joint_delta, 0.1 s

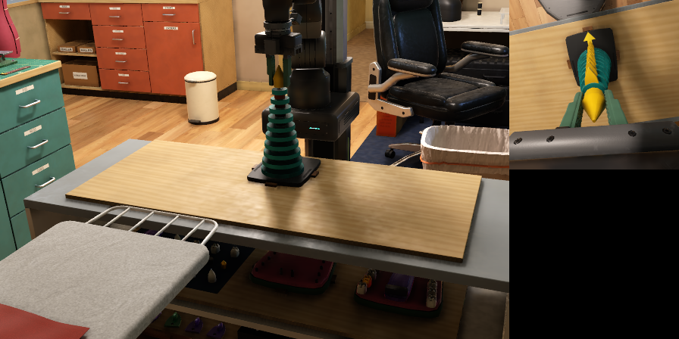R joints -18 24 88 0 69 24, 503 76 271, 0 0 -100, 10 99 0, 30. Torso joints 498. Base. Camera 1922 642 662, -84 -38 -38, -40 92 -5

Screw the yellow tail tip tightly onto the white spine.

R500501499500500770470 B500500500
